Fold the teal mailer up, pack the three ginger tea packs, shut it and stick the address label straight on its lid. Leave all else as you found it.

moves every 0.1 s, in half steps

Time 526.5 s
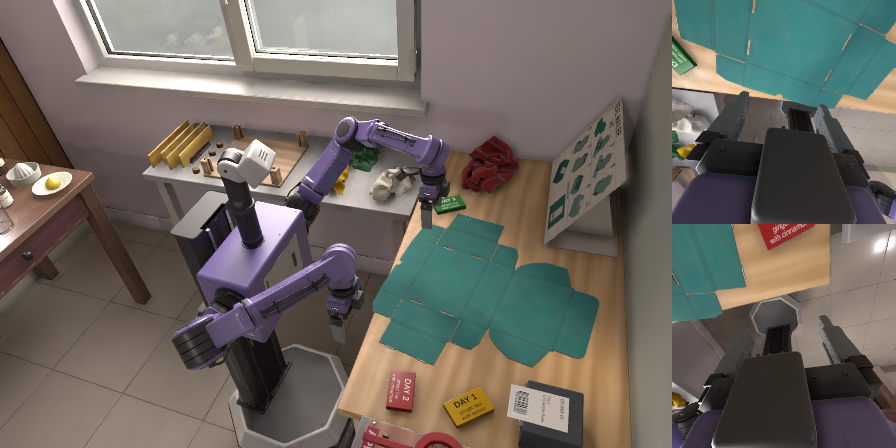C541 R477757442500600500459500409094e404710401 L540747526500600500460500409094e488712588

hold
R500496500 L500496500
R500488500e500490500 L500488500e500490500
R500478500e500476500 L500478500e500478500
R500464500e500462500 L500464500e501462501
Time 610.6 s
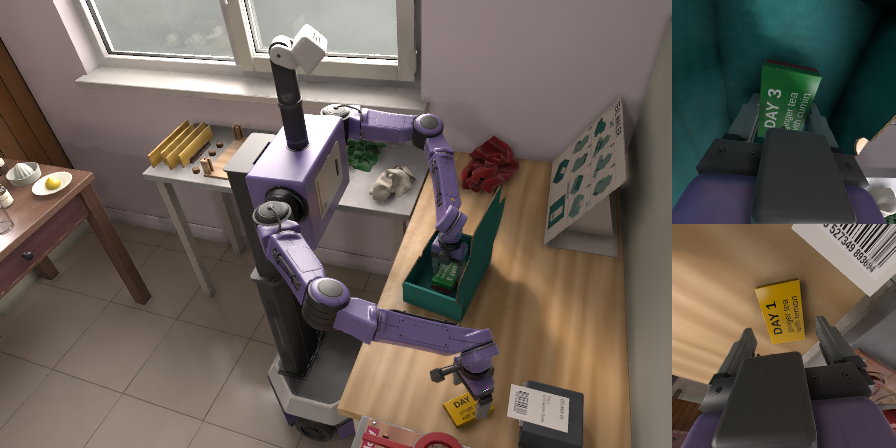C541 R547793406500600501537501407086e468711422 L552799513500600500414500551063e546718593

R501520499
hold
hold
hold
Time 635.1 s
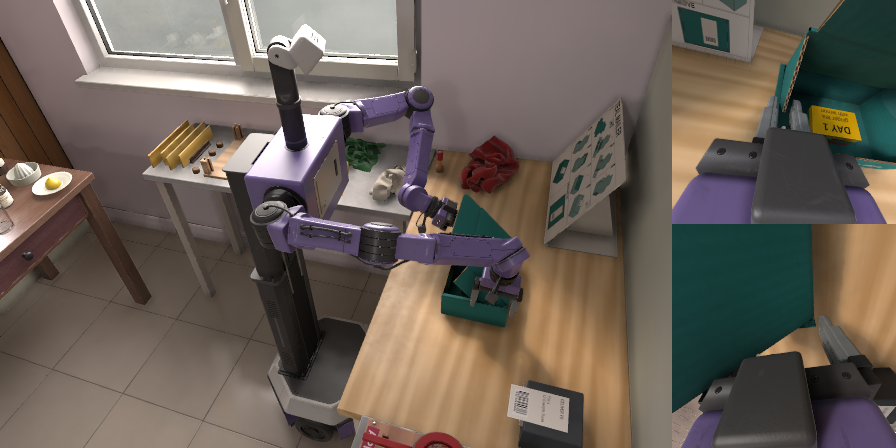C541 R573785468491599505593511464093e500703456 L577776537584542467465497406020e543712627

L469480505501500501500
L436460505503498503500
L416444486505500509500
L414440460509502513500
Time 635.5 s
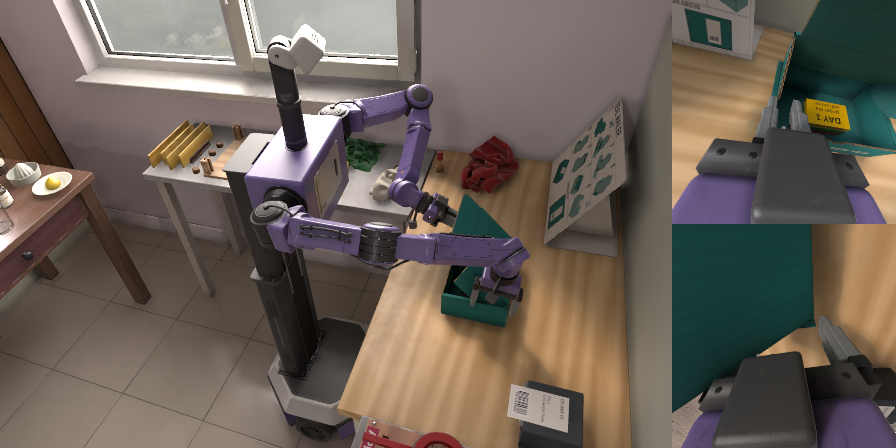C541 R573785468490599505593511464093e500703456 L567770538584544468466498406020e543711628

L420438435511502517500
L426436424511502517500
L436430417509502516500
L448428415507502513500e512466407
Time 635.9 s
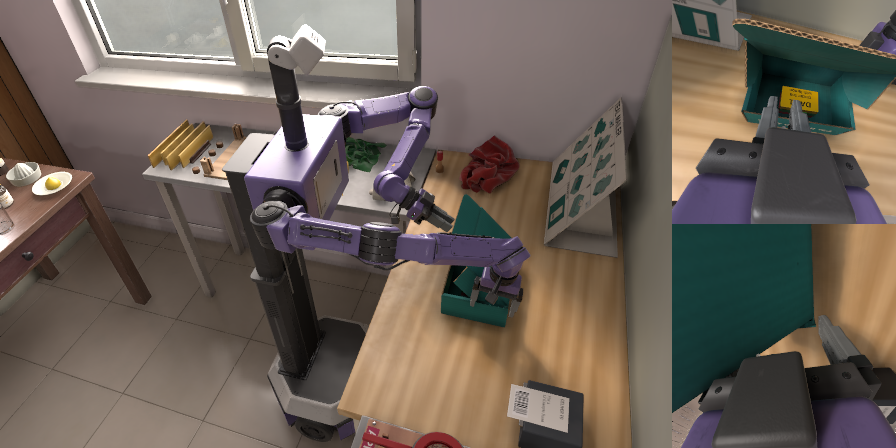C541 R573785468490599505593511464094e500703456 L554758526578554470464500407020e546706615

L454426412507500513500e506466404
L459424412504500513500
L472418414505500514500
L487418422504500513500e488454434
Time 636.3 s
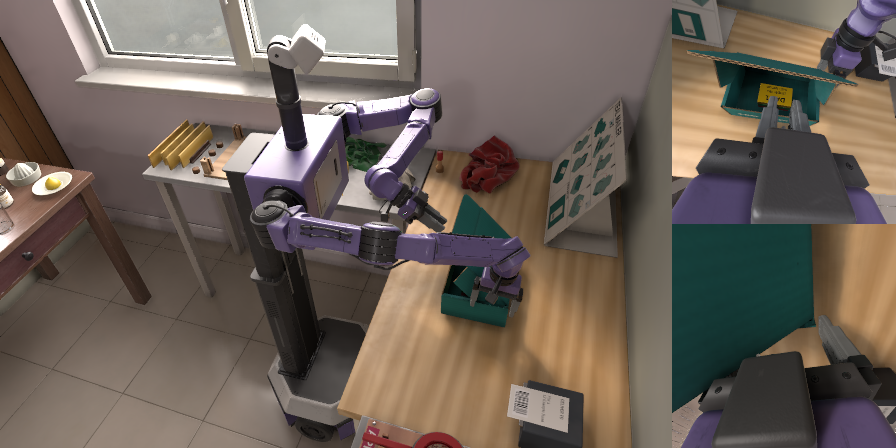C541 R573785468490599505593511464094e500703456 L546744510574561472464500407020e546699598

L499442446e490472457
L502472473
hold
hold
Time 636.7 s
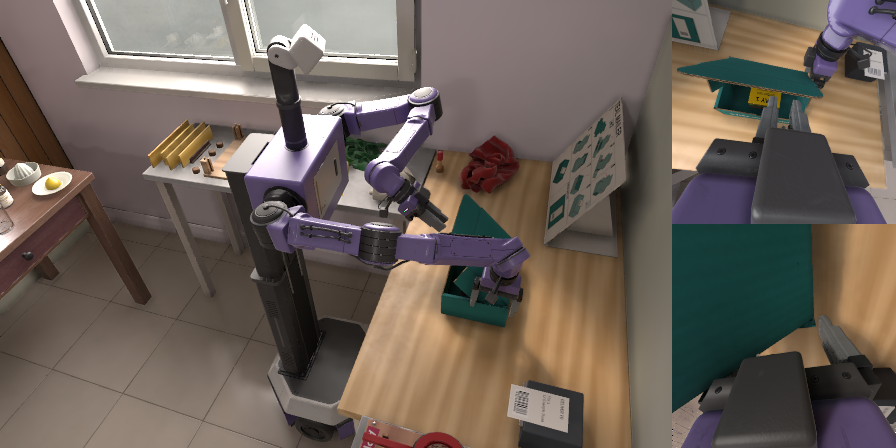C541 R573785468490599505593511464094e500703456 L545737504572564473464500407020e545695593

hold
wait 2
L504502499
L506504497
hold
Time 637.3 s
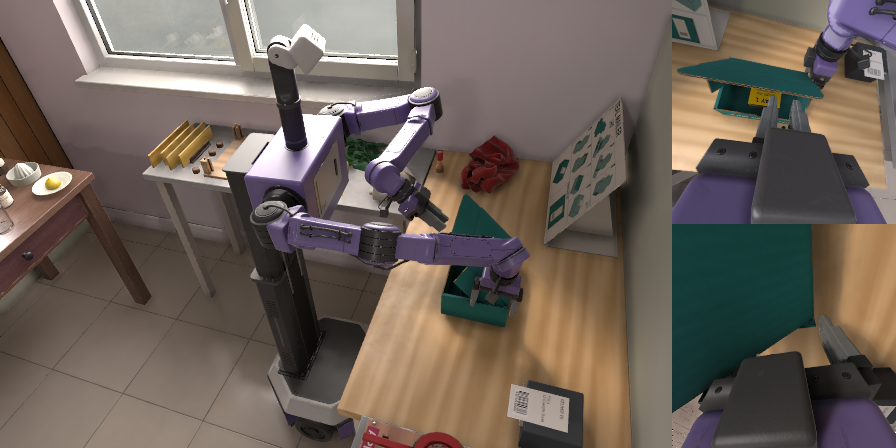C541 R573785468490599505593511464093e500703456 L546737504572564472464500407020e545696593

hold
hold
L513502493503500503500
L522502491503502503500
L529504487503502506500
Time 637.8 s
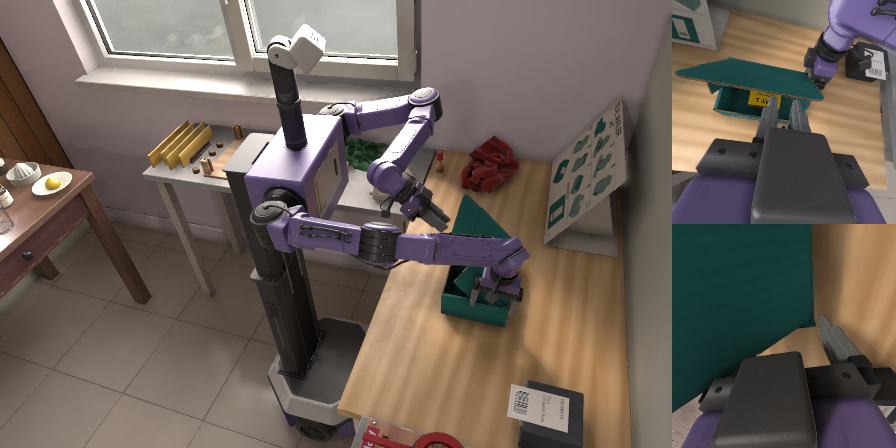C541 R573785468491599505593511464093e500703456 L547737503571565473464500407020e545696593

L527506488501502504500
L517514492
L504522499500500500500e503518500
L494528503499500496500
